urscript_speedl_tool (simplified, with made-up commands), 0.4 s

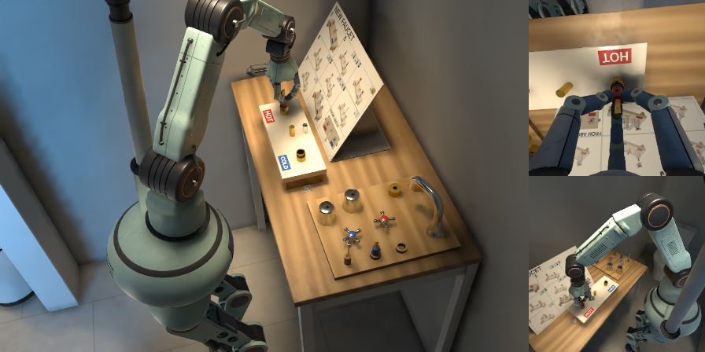R -47 1196 1365, 0 100 1, 37 -1 93, 12, tips 0 -13 146, 13 8 146, -11 6 147. Base. Camera 1323, -7 75 66, 100 9 0

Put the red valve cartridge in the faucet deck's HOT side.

speedl(in_tool([0.002, -0.001, 0.051, 0.00, 0.00, 0.00]), a=5)
rq_move(255)
set_thumb([0.000, -0.013, 0.008])
set_index([0.015, 0.009, 0.013])
set_middle([-0.014, 0.013, 0.013])
set_base([0.000, 0.000, 0.000])
